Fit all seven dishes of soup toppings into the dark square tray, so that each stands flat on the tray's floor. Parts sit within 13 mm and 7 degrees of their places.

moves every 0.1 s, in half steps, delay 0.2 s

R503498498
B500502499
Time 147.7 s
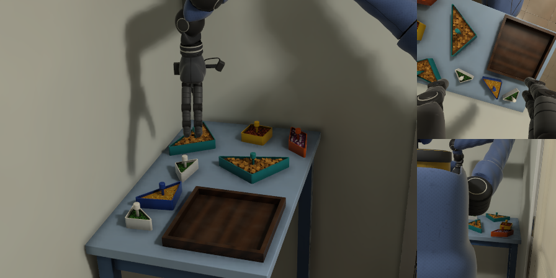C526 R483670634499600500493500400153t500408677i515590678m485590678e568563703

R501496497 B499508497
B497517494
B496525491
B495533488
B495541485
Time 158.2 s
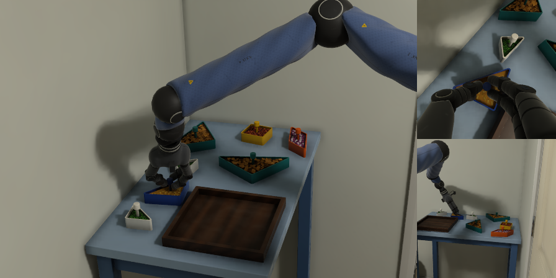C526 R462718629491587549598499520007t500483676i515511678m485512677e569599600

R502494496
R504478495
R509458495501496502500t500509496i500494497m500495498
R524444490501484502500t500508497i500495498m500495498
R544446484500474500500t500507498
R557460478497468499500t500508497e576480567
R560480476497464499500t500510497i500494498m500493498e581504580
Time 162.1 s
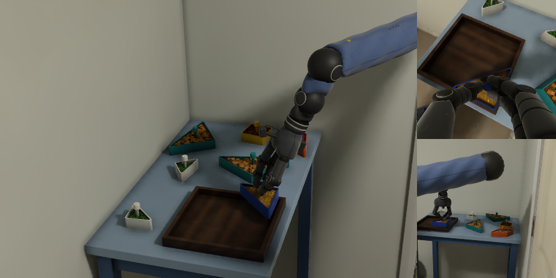C526 R526710604455589497492499600006t500483676i515511678m485512678e661613653

R504520500
R507518500
R507512500
R506506499
hold
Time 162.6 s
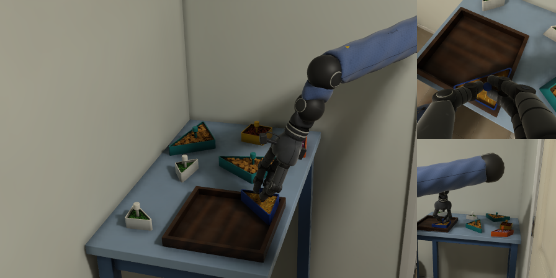C526 R527715604455589497491499600006t500483676i515511678m485512678e662616653

hold
R501496497
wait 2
R501498497t500505498i500496498m500496498
Rt500499500i500499500m500499500
R501498497t500498500i500502500m500502500
Rt500497500i500503500m500503500
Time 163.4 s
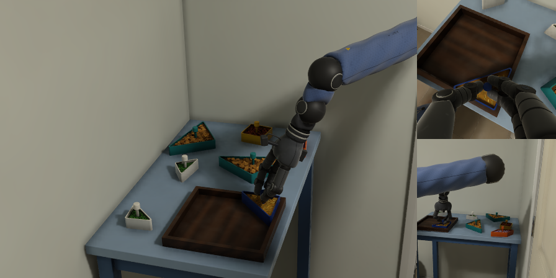C526 R528716604454589497491499600007t500483676i515511678m485512678e662616653

Rt500497500i500504500m500504500
Rt500494500i500510500m500509500
R502494499t500497500i500507500m500507500
R503478501t500495500i500509500m500512500
R503456505500502500500m500507500
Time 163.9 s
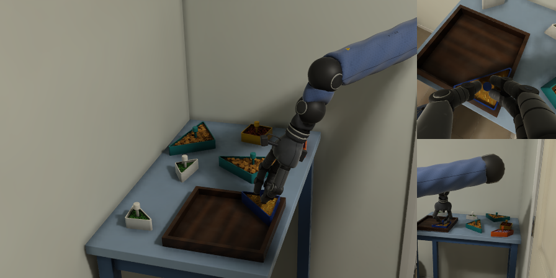C526 R528716604454589497491499600018t500477676i515518678m485518677e662616653

R511440523500508500500t500498500m500503500
R521438548500516500500e544490500
R532454574500524500500e554500501
R536472593500530500500e558516503
R538488601502532499500m500500501e554528505
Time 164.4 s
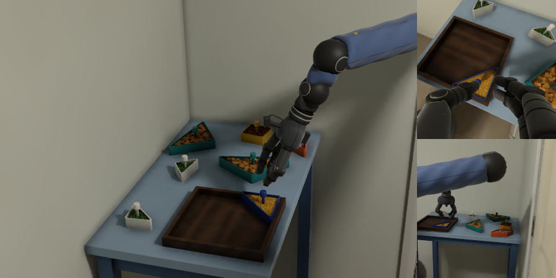C526 R532703615454589501503500600028t500474676i515524678m485525677e671614653

R538494601503532501500e553528504
R540498600503532501500e550528503
R540498600503532501500e545526502
R540496600502534499500e538524501
R541496601503534501500e537522499
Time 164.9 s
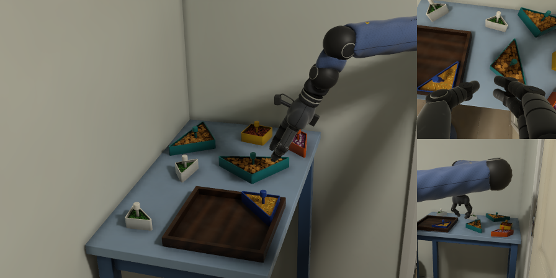C526 R541702640455588513528500596029t500474677i515525678m485525678e683620654

R540498600503532501500e532522500
R541498601503532501500e527514498
R539500602502534499500e521514500
R538500601503534501500e516516500
R538504601503532501500e513510499
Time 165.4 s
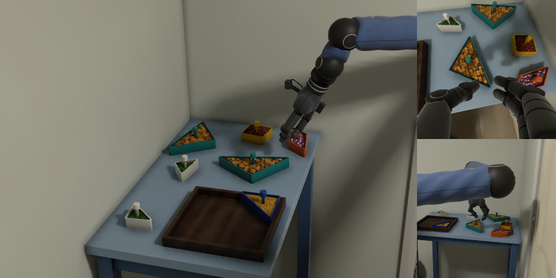C526 R553702672461588527558501581029t500474677i515525678m485525678e694626654

R537506599503532501500e507510500
R534508587503530501500
R528512572504524500500
R521512552503518498500
R513510534502512499500
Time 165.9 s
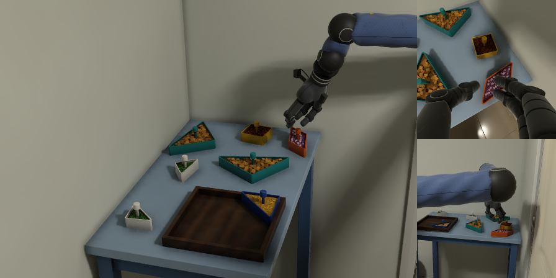C526 R562705697469588537578501563029t500474677i515525678m485525678e696628654

R507508517503508501500
R504506507
R503502501
R501498497500500500500
hold
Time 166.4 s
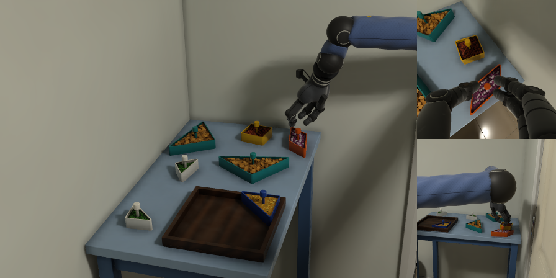C526 R564708703472587540582500557029t500474677i515525678m485525678e695629654

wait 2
R502504499t500501500i500499500m500498500
R502514499t500504499i500497499m500496499
R501524497t500505500i500495500m500494500
R499528498m500494500
R501528497t500504500i500496500m500495500
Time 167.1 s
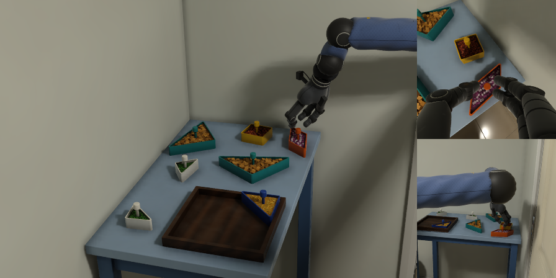C526 R564710703472587540582500557025t500476676i515523678m485523678e695630654

R501524497t500504500i500496500m500495500
R502514496t500504500i500496500m500495500
R502508496t500504500i500496500m500495500
Rt500504500i500496500m500495500
Rt500499500i500495500m500495500
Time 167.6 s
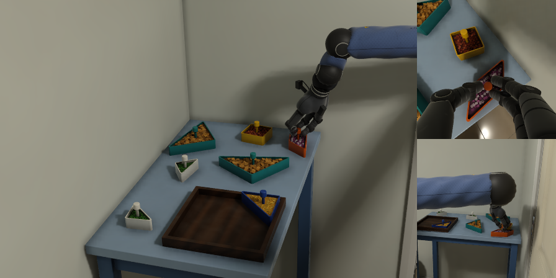C526 R564717703472587540582500557012t500482676i515517678m485515678e695631654

Rt500499500i500501500m500498500
Rt500504498i500497498m500497498
Rt500510496i500495497m500495497
Rt500513495i500492497m500493497
Rt500510496i500494498m500495498
Rt500510496i500493498m500494498
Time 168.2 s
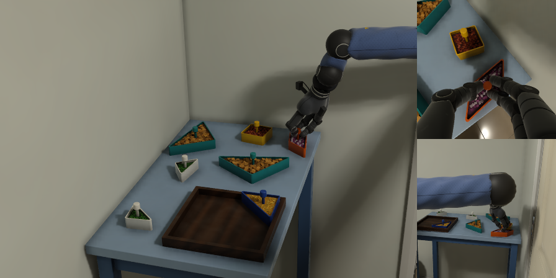C526 R564718703472587540582500558007t500484676i515515677m485511677e695631654

Rt500509497m500495498
Rt500507498i500495499m500496499
R501494497i500495498
R499476494
R497456488i500494498
R491436468m500495498
R483426447500502500500
R473428426t500509496i500493497m500494497
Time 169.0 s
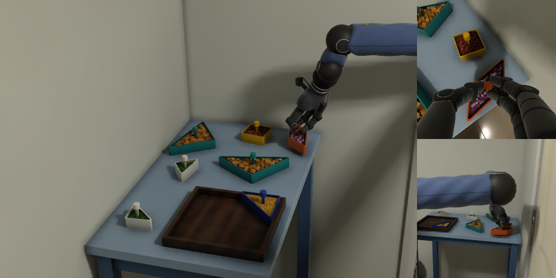C526 R563710700472587540582500558007t500485676i515515678m485512678e695630654

R468438410499504498500t500510496i500492497m500493497
R466454402499504498500i500491497
R463464397499504498500t500510496
R464476394499504498500e441460498
R463486392499504498500e438442492
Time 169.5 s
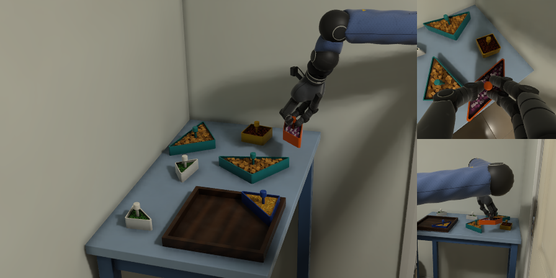C526 R556697680473587540583500555006t500485676i515515678m485511677e687624655

R463492392499504498500e431440489
R462494390499504498500e426436485
R464496391497504499500e425432479
R465494393497504499500e421440476
R463494392497504499500e416438470
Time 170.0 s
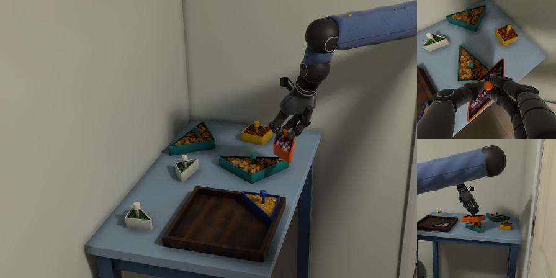C526 R545695649475588541586500552006t500485676i515515678m485511677e665604651

R463498392e413432463
R464496394499504498500e411442462
R466494395e411458462
R464496394497504499500e410468460
R464496394498504501500e410470457
